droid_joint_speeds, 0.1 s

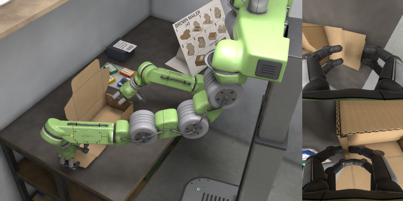R joints -22 -17 48 80 14 -87 -34, 579 -45 64, 63 5 -77, 11 98 15, 5, tips 19 -23 131, 18 -3 129, -18 5 132, -18 -4 132. L joints 21 31 35 30 69 -132 -64, 598 300 48, -4 -38 -92, 8 92 -38, 46, tips 19 31 130, 18 -31 131, -18 -31 131, -18 31 131. Torso joints 686. Base. Camera 11 1127 1202, 24 -71 -66, -95 -32 0

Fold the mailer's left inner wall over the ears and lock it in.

[0.31, -0.25, 0.01, 0.26, 0.47, 0.36, -0.20, 1.00, 0.000, 0.000, 0.000, 0.000, 0.000, 0.000, 0.000, 0.000, 0.000, 0.000, 0.000, 0.000, 0.10, 0.61, -0.78, -0.29, -0.02, 0.40, -0.58, 0.63, 0.000, 0.000, 0.000, 0.000, 0.000, 0.000, 0.000, 0.000, 0.000, 0.000, 0.000, 0.000, 0.000, 0.000, 0.000, 0.00]
